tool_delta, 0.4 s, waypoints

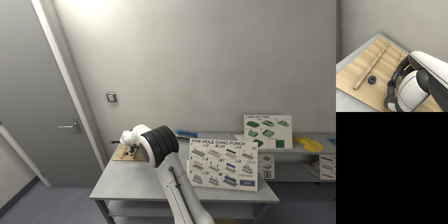R -282 716 672, -8 100 0, 0 0 100, 7, tips 24 46 154, 25 85 156, 9 64 89, -14 60 80, -31 59 72. Base. Camera 756, 0 46 89, 100 0 0

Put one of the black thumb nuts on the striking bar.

R430524448500500489493t502519492i503482491m500500500r500500500l501500500 B500500500
